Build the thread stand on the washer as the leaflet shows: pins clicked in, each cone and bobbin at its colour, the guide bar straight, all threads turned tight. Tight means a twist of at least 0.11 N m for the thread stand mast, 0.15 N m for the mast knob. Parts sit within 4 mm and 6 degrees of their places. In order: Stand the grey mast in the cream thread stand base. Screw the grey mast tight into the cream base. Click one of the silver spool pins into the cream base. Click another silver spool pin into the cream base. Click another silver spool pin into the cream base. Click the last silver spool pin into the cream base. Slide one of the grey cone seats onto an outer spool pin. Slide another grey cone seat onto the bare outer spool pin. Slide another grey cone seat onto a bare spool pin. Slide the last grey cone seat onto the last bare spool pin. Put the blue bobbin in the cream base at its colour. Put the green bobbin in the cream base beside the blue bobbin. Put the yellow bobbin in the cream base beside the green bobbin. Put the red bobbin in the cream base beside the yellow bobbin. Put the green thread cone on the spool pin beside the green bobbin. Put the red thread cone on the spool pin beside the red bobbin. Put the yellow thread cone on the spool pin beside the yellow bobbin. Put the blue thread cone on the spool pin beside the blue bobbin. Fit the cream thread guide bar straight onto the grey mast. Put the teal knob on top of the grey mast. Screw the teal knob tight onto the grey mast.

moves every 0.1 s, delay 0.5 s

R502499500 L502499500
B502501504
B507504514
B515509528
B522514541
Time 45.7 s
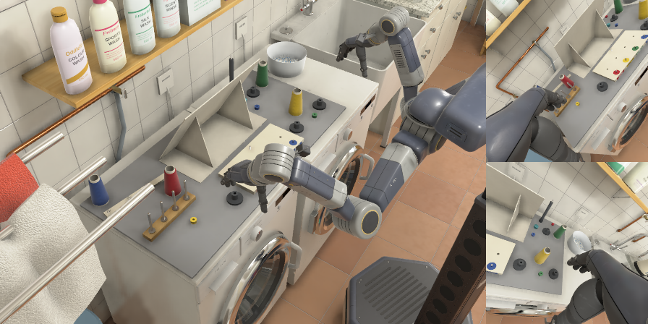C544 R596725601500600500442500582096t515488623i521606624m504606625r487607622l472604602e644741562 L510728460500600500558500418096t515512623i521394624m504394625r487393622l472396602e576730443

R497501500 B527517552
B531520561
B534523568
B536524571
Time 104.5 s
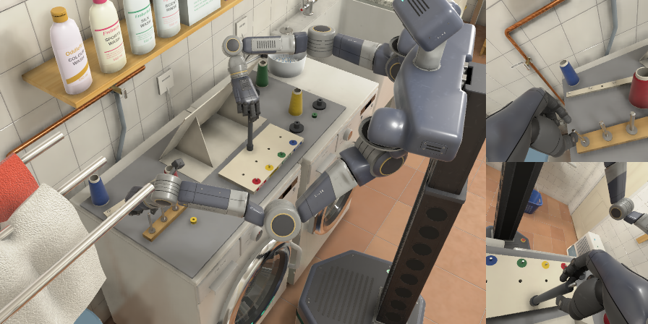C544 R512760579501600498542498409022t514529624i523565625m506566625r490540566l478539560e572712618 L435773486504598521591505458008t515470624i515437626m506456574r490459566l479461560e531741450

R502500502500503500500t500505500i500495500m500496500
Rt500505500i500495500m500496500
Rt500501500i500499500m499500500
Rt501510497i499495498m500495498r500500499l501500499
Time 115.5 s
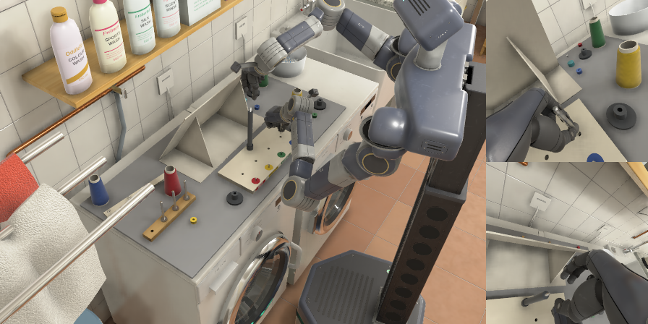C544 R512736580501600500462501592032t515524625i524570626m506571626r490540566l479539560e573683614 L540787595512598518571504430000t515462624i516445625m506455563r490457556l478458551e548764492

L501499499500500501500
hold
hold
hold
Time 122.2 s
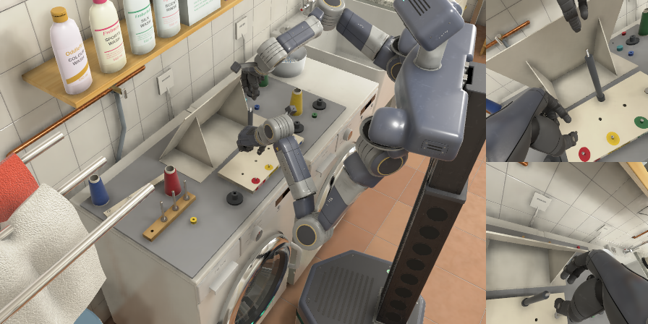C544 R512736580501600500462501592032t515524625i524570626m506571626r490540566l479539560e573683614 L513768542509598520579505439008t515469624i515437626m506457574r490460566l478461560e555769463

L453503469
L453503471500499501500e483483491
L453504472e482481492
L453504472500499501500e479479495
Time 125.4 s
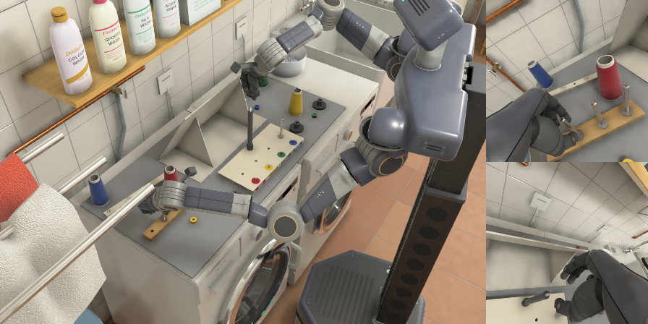C544 R512736579501600500462501592032t515524625i524570626m506571626r490540566l479539560e573683614 L443788497508598520582505443008t515469624i515437626m506457574r490460566l478461560e534748455

hold
hold
L502500500t500495500i500505500
hold
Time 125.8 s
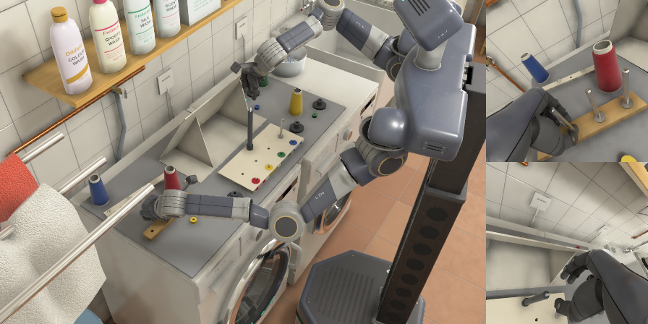C544 R512736579501600500462501592032t515524625i524570626m506571626r490540566l479539560e573683614 L443794497508598520582505443008t515469624i515437626m506457574r490460566l478461560e535750457

L502500500t500495500i501506500
Lt500495500i501506500
Lt500495500i501506500
Lt500498499i500503499
Lt501494497i501507497m500500499r500500499l501500499
Lt501490496i502511495m501500497r500500497l501500497
Lt501488496i502511496
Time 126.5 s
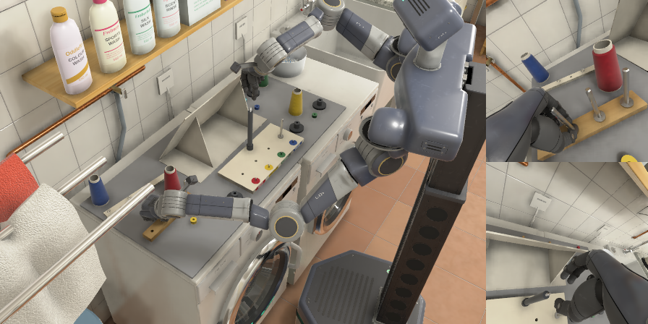C544 R512736579501600500462501592032t515524625i524570626m506571626r490540566l479539560e573683614 L443795497508598520582505443001t515465625i516442626m506457574r490460566l478461560e535750457

L502497500m500500497r500500497l501500497
L502487500m500500497r500500497l501499497
L502475501m500500497r500500497e497493494
L507465503m500500497r500500497l500500498e498494491
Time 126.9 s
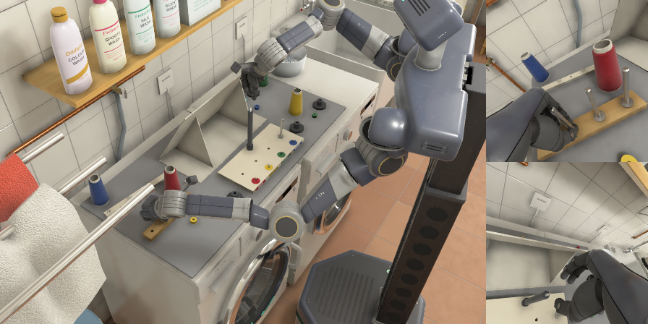C544 R512736579501600500462501592032t515524625i524570626m506571626r490540566l479539560e573683614 L443795497508598520582505443000t515464624i516444626m506457574r490460566l479461559e535750457

L514461505m500500497r500500497l500500498e502498491
L525465508500499500500e508505491
L535471512m500500497r499499498l500499498e514511491
L545478517
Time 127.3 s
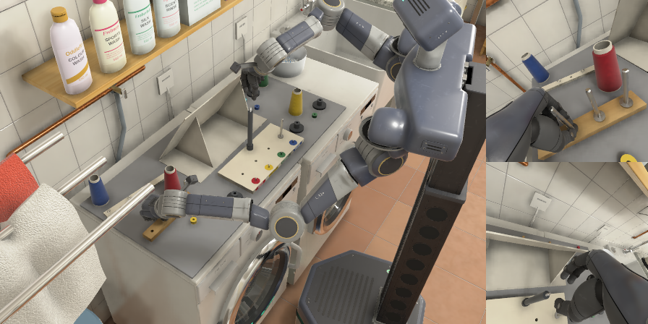C544 R512736579501600500462501592032t515524625i524570626m506571626r490540566l479539560e573683614 L443793497508598520582505443000t515463624i516445626m506456570r490460562l479461555e535750456

L552484522500499499500
L554491525m500499498r500499499l500499499
L554496526500499500500
L553499529500499500500
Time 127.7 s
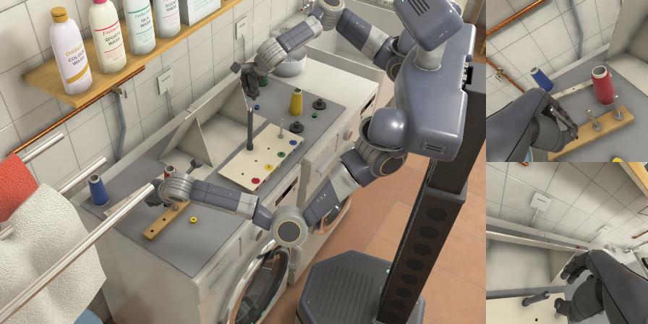C544 R512736579501600500462501592032t515524625i524570626m506571626r490540566l479539560e573683614 L449778499507598520582505444000t515463624i516445626m506456566r491460558l479460553e537750451

L552501531500499499500r500498499l500499500e521518509
L551504534500499499500e519516511
L548506536500499499500e518514514
L545507539500499499500e515512517
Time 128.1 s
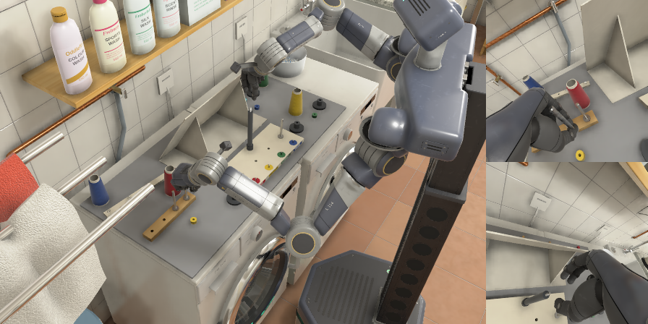C544 R512736579501600500462501592032t515524625i524570626m506571626r490540566l479539560e573683614 L470771508507598520583505445000t515463624i516445626m507456564r490459557l479459551e547760450

L543509541e512510517
L539511544500499500500e507507517
L535512546e501504518
L531514548e494501519
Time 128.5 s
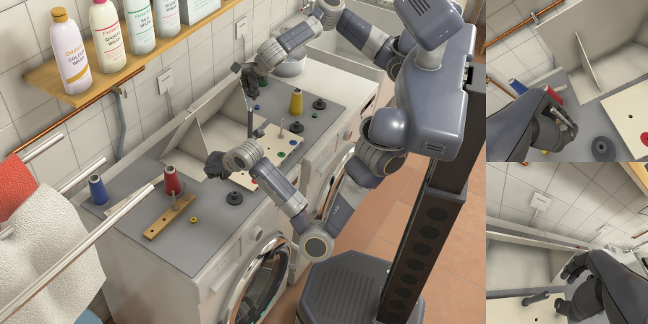C544 R512736579501600500462501592032t515524625i524570626m506571626r490540566l479539560e573683614 L493771521506598520585506447000t515463624i516445626m507455563r490457556l478458551e558769454

L528515550e488497520
L524516551500499500500e484494523
L521516550e482492526
L516513542e485493524
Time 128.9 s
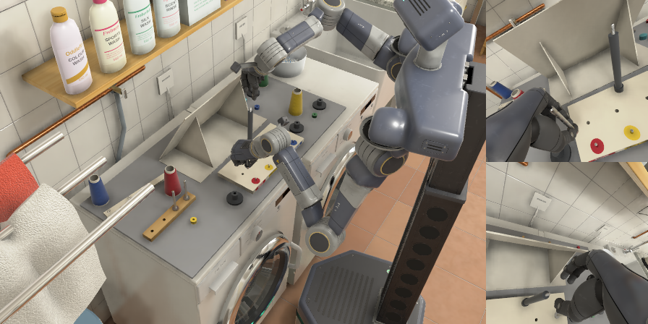C544 R512736579501600500462501592032t515524625i524570626m506571626r490540566l479539560e573683614 L511775539506598520586505449000t515463624i516445626m507455563r490457556l478458551e564773462

L511510532e489494520
L506506521e492495514
L504504513t503489497
L502502508
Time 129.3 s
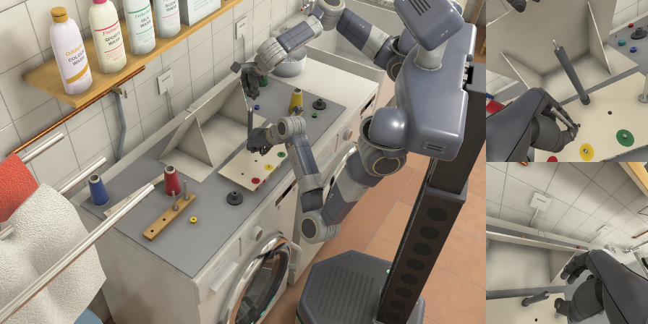C544 R512736580501600500462501592032t515524625i524570626m506571626r490540566l479539560e573683614 L523782562506598520586505449000t515463624i516445626m507455563r490457556l478458551e559772471

L502501504
L501500501
L501500500
hold
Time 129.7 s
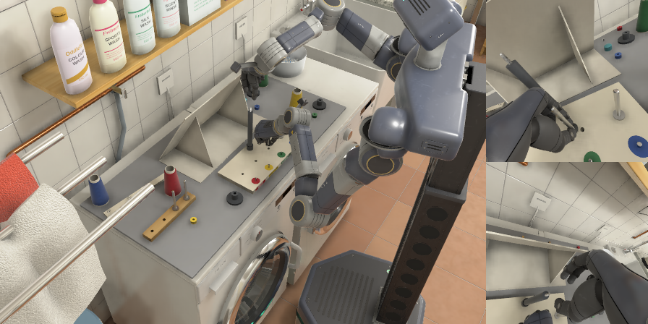C544 R512736580501600500462501592032t515524625i524570626m506571626r490540566l479539560e573683614 L528787577506598520586505450000t515463624i516445626m507455563r490457556l478458551e554769481

Lt500489496
hold
hold
hold
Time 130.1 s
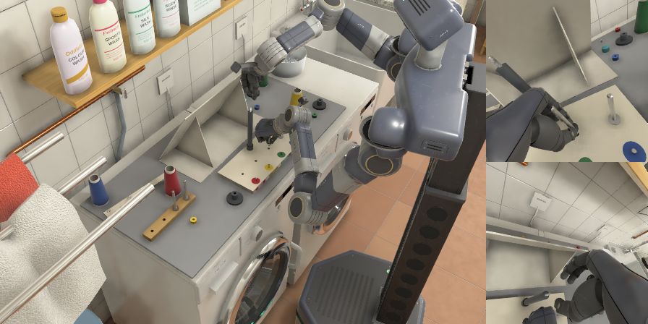C544 R512736580501600500462501592032t515524625i524570626m506571626r490540566l479539560e573683614 L529788579506598520586505450000t516463624i516445626m507455563r490457556l478458551e553769482

hold
L500499498
hold
hold
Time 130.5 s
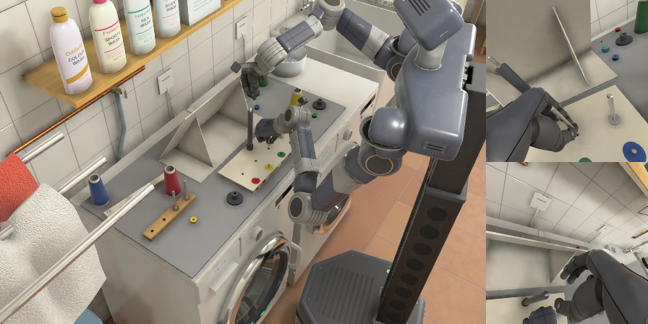C544 R512736580501600500462501592032t515524625i524570626m506571626r490540566l479539560e573683614 L529788580506598520586505450000t516462624i516444626m507455563r490457556l478458551e553769482

hold
L501501499501500501500
L502503498502499502500
L502504498
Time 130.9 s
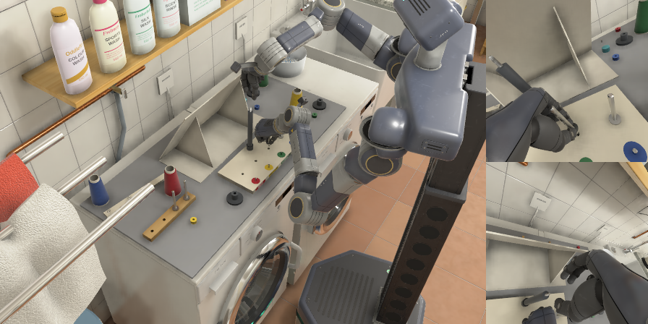C544 R512736580501600500462501592032t515524625i524570626m506571626r490540566l479539560e573683614 L528788579506598520586505450000t516462624i516444626m507455563r490457556l478458551e553769482

L501505499
L500506500
L501507500
L501506499
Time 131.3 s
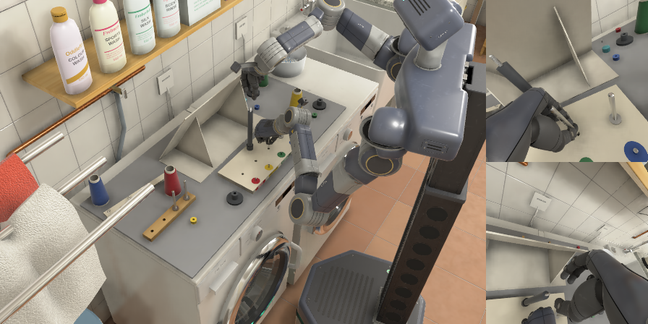C544 R512736580501600500462501592032t515524625i524570626m506571626r490540566l479539560e573683614 L528789579505598521586506450000t516462624i516444626m507455563r490457556l478458551e554769482

L501505499
hold
hold
hold
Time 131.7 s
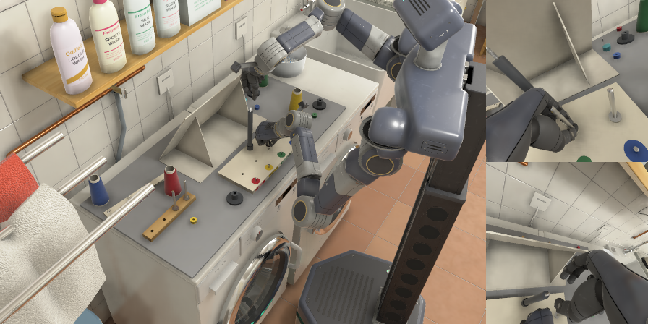C544 R512736580501600500462501592032t515524625i524570626m506571626r490540566l479539560e573683614 L528791579504597522587507451000t516462624i516444626m507455563r490457556l478458551e556771480

L501506500499501500500
L501510500
L501511499
L502512499
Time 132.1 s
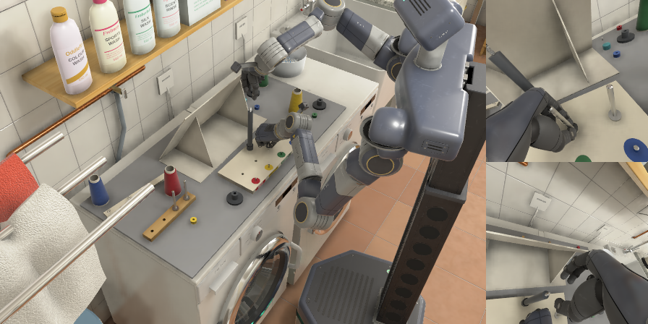C544 R512736580501600500462501592032t515524625i524570626m506571626r490540566l479539560e573683614 L528793579504597522587508451000t516462624i516444626m507455563r490457556l478458551e557771480

hold
hold
L502503499
L502498499
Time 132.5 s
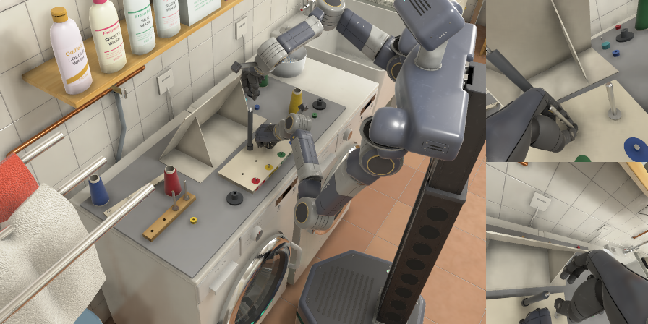C544 R512736579501600500462501592032t515524625i524570626m506571626r490540566l479539560e573683614 L528794579504597522586508450000t516463624i516445626m507455563r490457556l478458551e557771480

L502497499
hold
hold
hold
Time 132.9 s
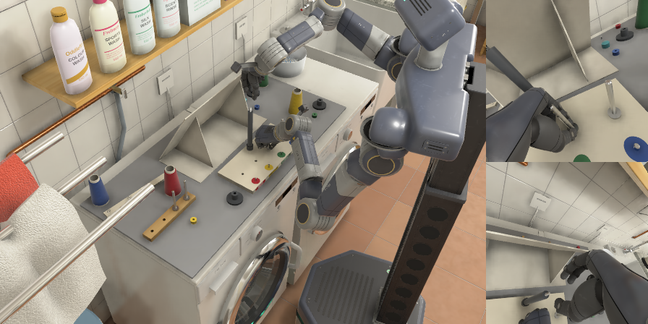C544 R512736580501600500462501592032t515524625i524570626m506571626r490540566l479539560e573683614 L528795579504597522586508450000t516462624i516445626m507455563r490457556l478458551e558772479

L501498500500502501500t500493498i501509497
L501498500500503501500t500498499i500503499
Lt500501500i500499500
Lt500502500i500498500
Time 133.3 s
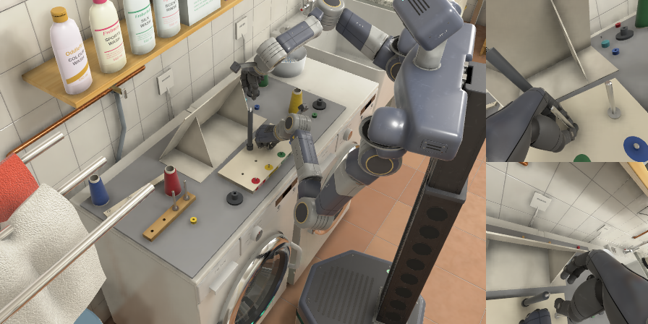C544 R512736580501600500462501592032t515524625i524570626m506571626r490540566l479539560e573683614 L528794579504598521586507450000t516462624i516444626m507455563r490457556l478458551e557772480

L501499499t500503500i500497500
L500498499t501504500i500496500
L501488499t500504500i499495500m500501505r500502503l500502503e491495502
L501477500m500501504l500501503
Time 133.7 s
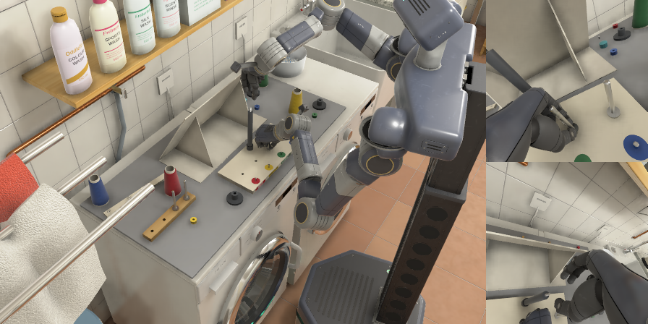C544 R512736580501600500462501592032t515524625i524570626m506571626r490540566l479539560e573683614 L529794579504598521585508448000t515463624i516443626m507455563r490457556l478458551e557771480

L500467500i499499499m500501508r500502507l501502505
L501462500r500500504l501501503
L501467498t500501500m500499504r500500503l500500502
L501475496500501500500m500500502r500500502l500500502
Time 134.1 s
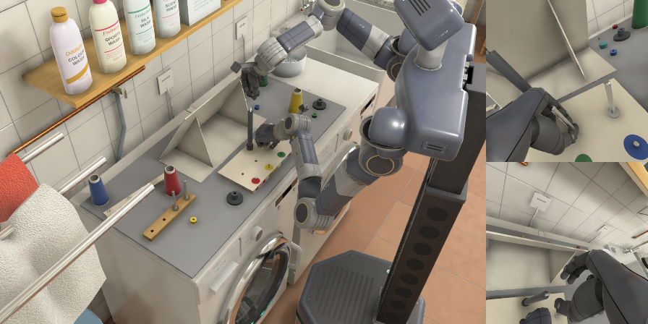C544 R512736580501600500462501592032t515524625i524570626m506571626r490540566l479539560e573683614 L529793579504598521585508448004t516467624i516439626m507455563r490457556l478458551e557771479

L497483485500502500500m500500502
L492489472500502499500r500500502l500500502e500502481
L485493460500504499500m499500502r500500502e505505471
L477493453499505499500
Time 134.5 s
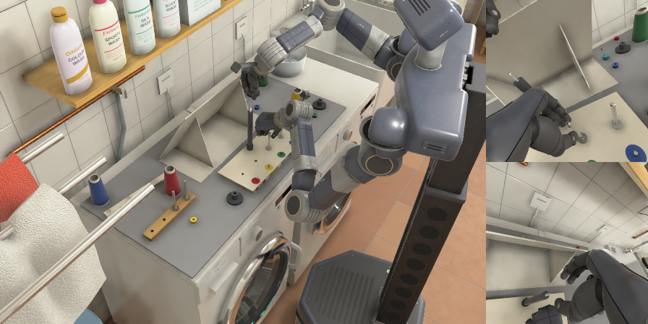C544 R512736580501600500462501592032t515524625i524570626m506571626r490540566l479539560e573683614 L528779579504598521585508448006t515468624i515437625m507457571r490459562l479460556e551767483

L469493452499505499500r500501501
L464493456500504500500l501501501
L459494460500504500500
L456495463499504499500e490490480
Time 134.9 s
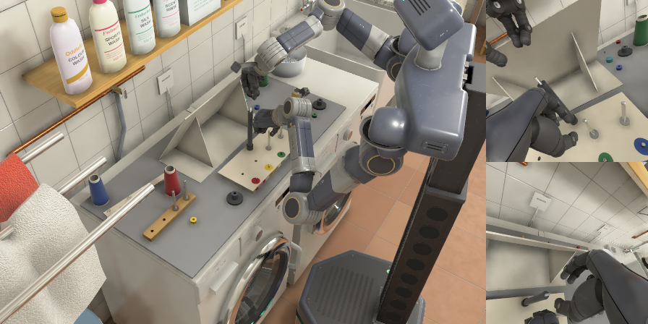C544 R512736580501600500462501592032t515524625i524570626m506571626r490540566l479539560e573683614 L526772570505598521583507445007t515469624i515437625m507457573r490459565l478460558e549766480

L454496465499503499500e486487482
L454498466500503500500e487487485
L453499467500503500500e486486487
L452500468500502500500e484484490
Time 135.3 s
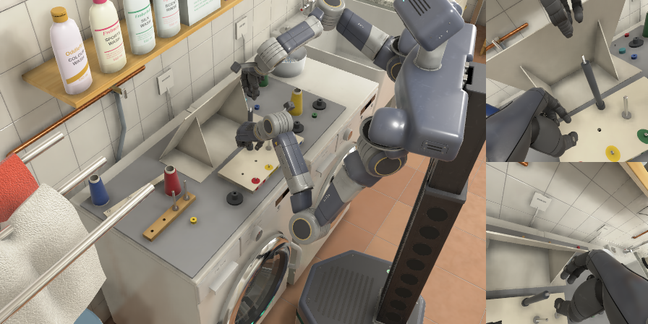C544 R512736579501600500462501592032t515524625i524570626m506571626r490540566l479539560e573683614 L511769550507598520579507439007t515469624i515437625m506457574r490460566l479461559e553769467

L452502469500502501500e483483492
L453504469499503501500e482481494
L453505470499503501500e481479497
L454505471500502501500e480477500
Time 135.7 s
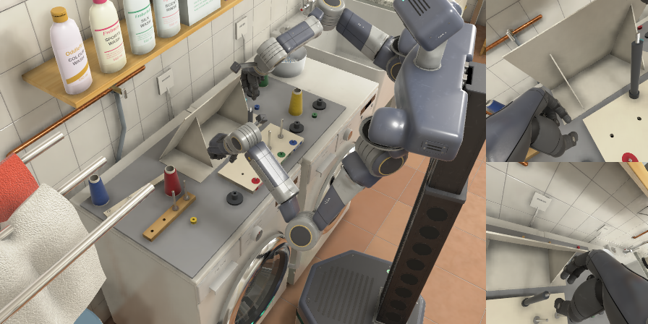C544 R512736580501600500462501592032t515524625i524570626m506571626r490540566l479539560e573683614 L491768534510598519576505435007t515469624i515437625m506457574r490460566l479461559e548764459

L462504475500502500500
L471504481
L482503488500501501500
L491501494
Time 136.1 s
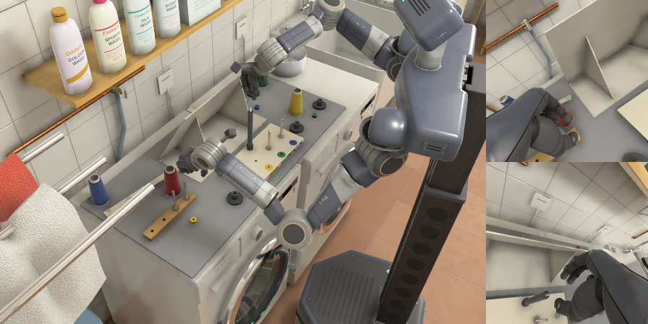C544 R512736579501600500462501592032t515524625i524570626m506571626r490540566l479539560e573683614 L469770520511598518573505432007t515469624i515437625m506457574r490460566l479461559e541756455

L497499498
L500499500
hold
hold
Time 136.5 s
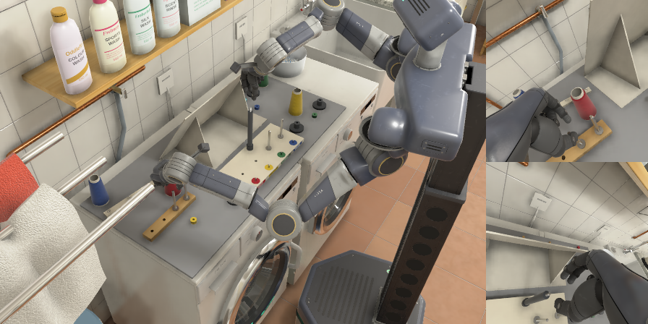C544 R512736579501600500462500592032t515524625i524570626m506571626r490540566l479539560e573683614 L452772510512598518571504430007t515469624i515437625m506457574r490460566l479461559e533747455

hold
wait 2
L502499501
hold
hold
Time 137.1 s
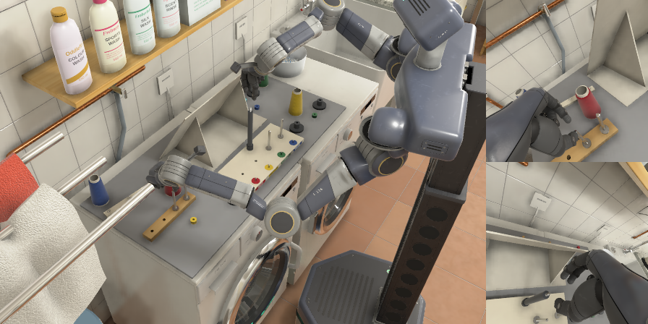C544 R512736579501600500462501592032t515524625i524570626m506571626r490540566l479539560e573683614 L450772509511598518570505429007t515469624i515437625m506457574r490460566l479461559e532745456

hold
L502505500
L503513499
L503523499
L502531500
L501534501
L501532500
L502524501
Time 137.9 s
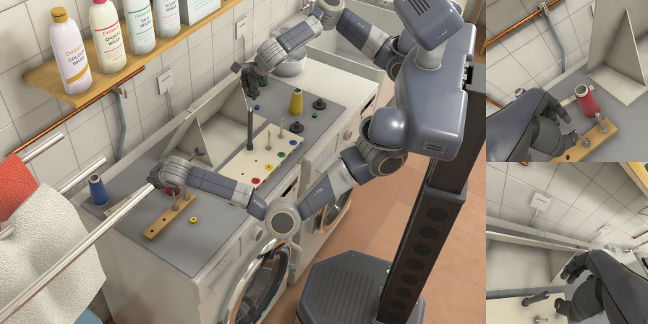C544 R512736579501600500462501592032t515524625i524570626m506571626r490540566l479539560e573683614 L451774509511598518570505429007t515469624i515437625m506457574r490460566l479461559e532746456

L502515501
L502507500
hold
L501499500
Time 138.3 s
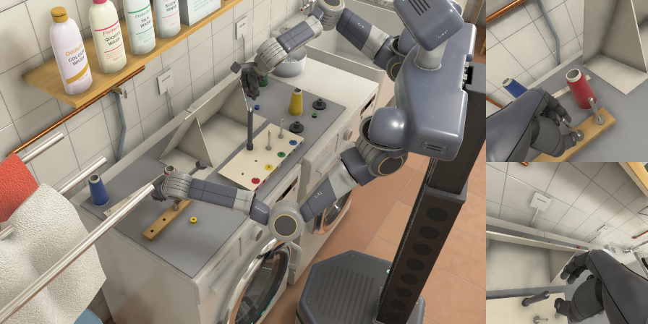C544 R512736579501600500462501592032t515524625i524570626m506571626r490540566l479539560e573683614 L451788508511598518570505429007t515469624i515437625m506457574r490460566l479461559e535750457

hold
Lt500497500i501503500
L501500500t500496500
L500501499i500504500
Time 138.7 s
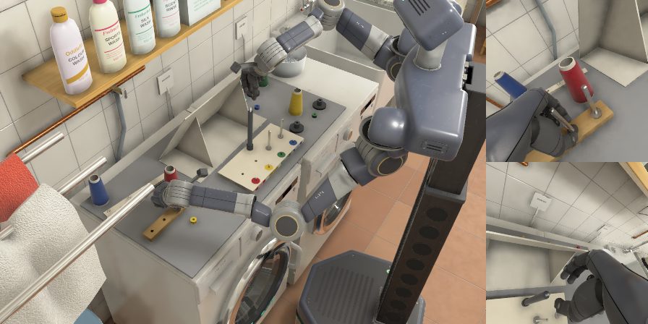C544 R512736579501600500462501592032t515524625i524570626m506571626r490540566l479539560e573683614 L451794508511598518570505429007t515469624i515437625m506457574r490460566l479461559e536752459

Lt500496500i500504500
Lt500496500i500504500
Li500504500
Lt499501500i500504500
Lt500497499i501503499
